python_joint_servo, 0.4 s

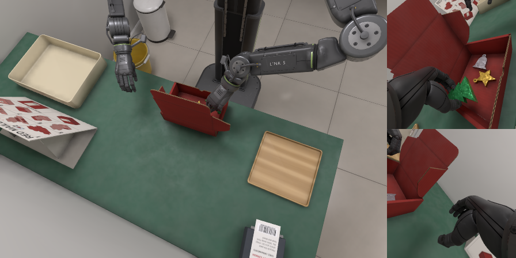R joints 0 55 -27 116 32 -30 18, 473 -219 143, 31 16 -94, 83 44 34, 52, tips 13 7 105, 18 72 105, 3 72 105, -10 72 102, -23 74 92. L joints 69 46 -111 118 20 -49 73, 430 100 108, 0 0 -100, -87 49 0, 20, tips 13 -20 105, 20 -52 105, 6 -54 105, -9 -35 47, -18 -35 43. Torso joints 846. Base. Camera 778 244 869, -29 -22 -93, -40 91 -9
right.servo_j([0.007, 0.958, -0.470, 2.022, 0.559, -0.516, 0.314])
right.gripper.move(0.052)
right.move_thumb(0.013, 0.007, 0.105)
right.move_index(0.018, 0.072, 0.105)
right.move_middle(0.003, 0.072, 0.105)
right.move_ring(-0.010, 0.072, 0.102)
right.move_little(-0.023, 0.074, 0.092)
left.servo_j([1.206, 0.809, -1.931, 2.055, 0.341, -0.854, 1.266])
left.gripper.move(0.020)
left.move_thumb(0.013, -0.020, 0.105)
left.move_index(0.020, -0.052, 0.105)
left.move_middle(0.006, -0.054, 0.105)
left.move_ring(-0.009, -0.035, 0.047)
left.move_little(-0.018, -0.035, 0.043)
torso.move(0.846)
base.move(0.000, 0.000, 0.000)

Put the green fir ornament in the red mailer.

right.servo_j([0.006, 0.959, -0.470, 2.021, 0.560, -0.513, 0.313])
right.move_middle(0.003, 0.071, 0.106)
right.move_little(-0.023, 0.075, 0.092)
left.servo_j([1.076, 0.695, -1.921, 1.849, 0.243, -0.745, 1.271])
left.gripper.move(0.006)
left.move_thumb(0.014, -0.034, 0.101)
left.move_index(0.019, -0.046, 0.104)
left.move_middle(0.005, -0.046, 0.103)
